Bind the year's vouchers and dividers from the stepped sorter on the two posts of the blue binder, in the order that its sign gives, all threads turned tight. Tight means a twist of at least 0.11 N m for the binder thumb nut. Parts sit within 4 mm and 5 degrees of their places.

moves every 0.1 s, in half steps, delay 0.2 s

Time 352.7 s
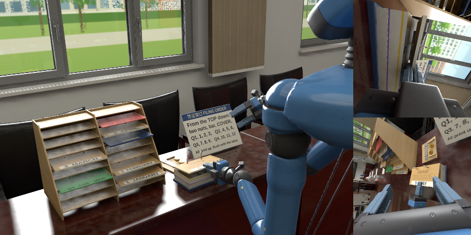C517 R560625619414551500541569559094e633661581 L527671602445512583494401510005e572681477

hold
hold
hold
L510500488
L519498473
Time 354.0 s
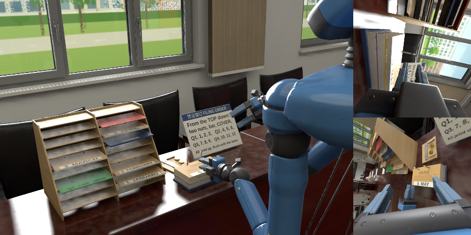C517 R560625619414551500541569559094e633661581 L514657591443509582495400507021e573681472

L404446502504498503500
L406448504504498503500
L406448506504500503500
L404448504504500503500
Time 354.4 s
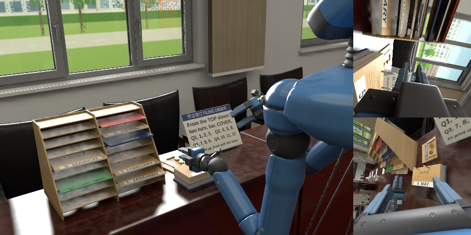C517 R560625619414551500541569559094e633661581 L492645592442505582497400504021e565680484

L404448504
L406450506504500503500
L406450506
L406450504502502500500
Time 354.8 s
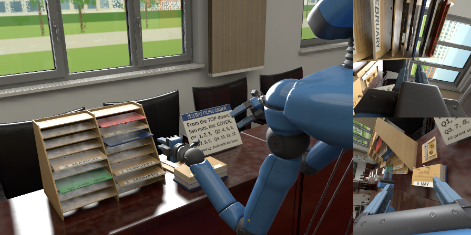C517 R560625619414551500541569559094e633661581 L473635594443502582499400502021e552675495

L410450505502502502500
L418454504504500503500
L439466502
L459478501502500500500
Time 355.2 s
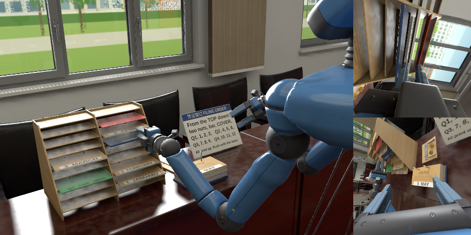C517 R560625619414551500541569559094e633661581 L453624595444500583500400500021e537667503

L482488501
hold
hold
L500500500
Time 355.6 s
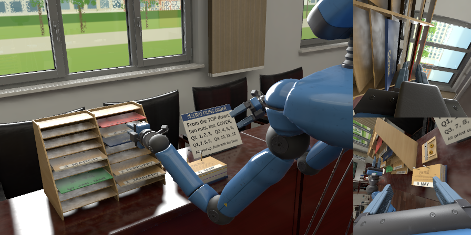C517 R560625619414551500541569559094e633661581 L447621595444499583500400499021e533664504

L500500500
L500500500
hold
L500500500
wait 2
L497512508498502500500
L491524517
L486524524
L483520526
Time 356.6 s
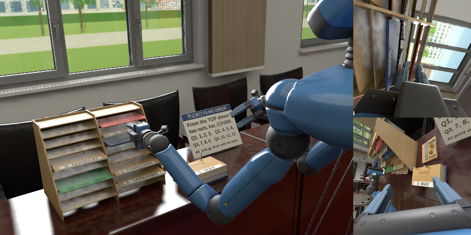C517 R560625619414551500541569559094e633661581 L447623597444500583500400500021e532664505

L483512528
L483506528
L484500524
L486498520
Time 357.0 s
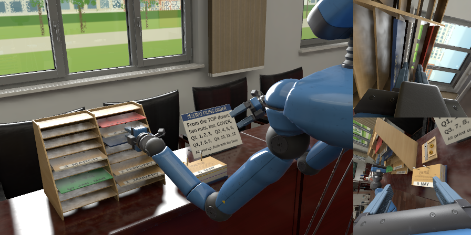C517 R560625619414551500541569559094e633661581 L443627603444500583500400500021e530661508

L492498511
hold
L500500500
L500500500500500500480
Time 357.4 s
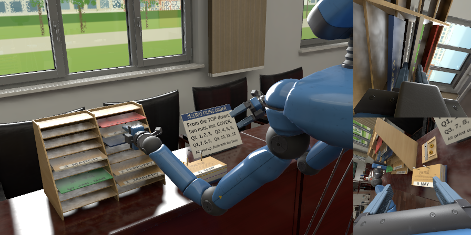C517 R560625619414551500541569559094e633661581 L440627606444500583500400500021e528659510

hold
hold
hold
hold
hold
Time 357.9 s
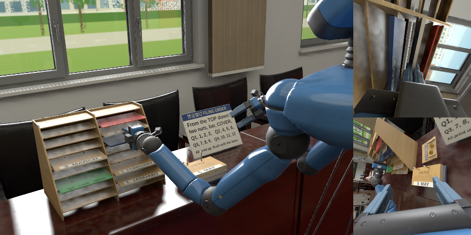C517 R560625619414551500541569559094e633661581 L440627606444500583500400500006e528659510

hold
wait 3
L502496498
hold
hold
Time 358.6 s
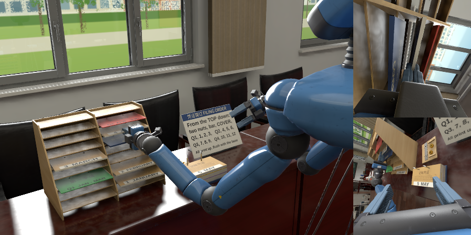C517 R560625619414551500541569559094e633661581 L440627606444500583500400500005e528659510

hold
L508496487
L519496473
L529496458
L538496446
